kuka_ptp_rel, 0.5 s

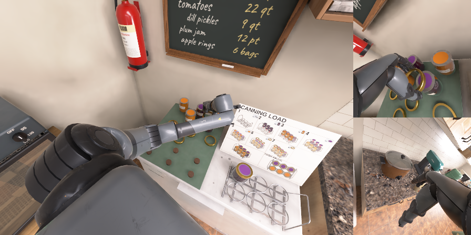R joints 75 134 -76 115 -90 57 -140, 429 -499 443, 2 -1 -100, 82 -57 2, 96, tips 17 -13 122, 29 106 123, 6 107 125, -18 107 121. L joints 31 24 -34 80 0 -91 85, 645 250 152, -1 1 -100, -61 -79 0, 66, tips 17 -6 124, 27 -88 125, 6 -88 124, -14 -43 57. Torso joints 838. Base. Camera 110 51 740, 51 43 -75, 65 -76 0

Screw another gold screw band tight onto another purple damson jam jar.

R: PTP_REL {A1 0.01, A2 0.06, A3 0.03, A4 0.08, A5 0.00, A6 0.02, A7 0.03}
L: PTP_REL {A1 2.19, A2 -2.95, A3 -2.17, A4 -8.96, A5 -0.69, A6 5.49, A7 2.25}
L: GRIP(51.4)
